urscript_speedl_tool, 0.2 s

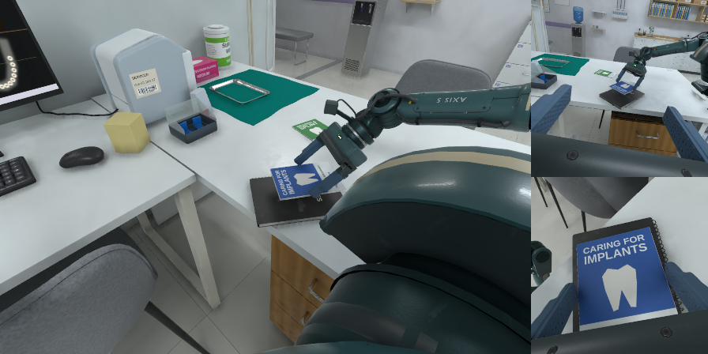R 95 361 438, -70 70 -13, -18 0 98, 104. L -273 160 79, 64 7 77, 76 11 -64, 110. Camera 1215, 0 64 77, 100 0 0

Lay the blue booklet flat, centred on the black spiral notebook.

speedl(in_tool([-0.009, -0.005, 0.049, -0.01, 0.00, 0.01]), a=5) # right
rq_move(38) # right
speedl(in_tool([0.000, 0.000, 0.000, 0.00, 0.00, 0.00]), a=5) # left
rq_move(0) # left
